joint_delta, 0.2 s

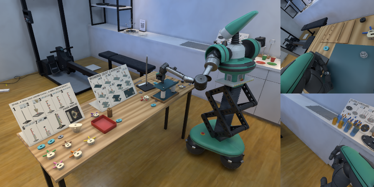R joints 114 78 -116 116 -134 63 -71, 546 -363 169, 27 22 -94, 64 -77 1, 34, tips 16 13 110, 15 80 110, 6 44 74, -10 40 66, -21 39 60. L joints -38 49 56 107 88 -71 -41, 333 530 121, -2 1 -100, -93 36 2, 1, tips 18 -35 105, 18 -59 107, 6 -43 71, -10 -40 63, -22 -39 57. Torso joints 213. Base. Camera -1009 1512 940, 76 -43 -49, -49 -87 1

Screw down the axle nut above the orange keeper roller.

R500500500500500500500501t500500500i500500500m500500500r500500499l500500499 L537563464405607417288499t501500500i500499500m500500501r500500501l500500501 B500500500
